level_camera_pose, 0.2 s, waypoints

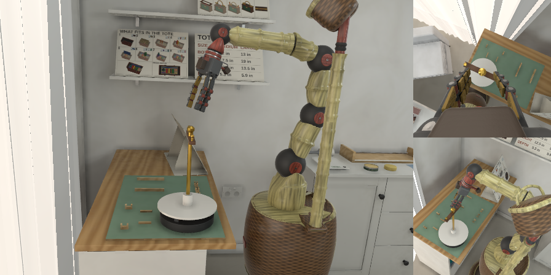R -30 226 1347, -30 94 -20, -56 0 83, 60. Camera 714, 1 26 97, 100 -5 0
R493557587470594480444500583060

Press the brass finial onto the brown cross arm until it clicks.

R494550587471594480444500583060
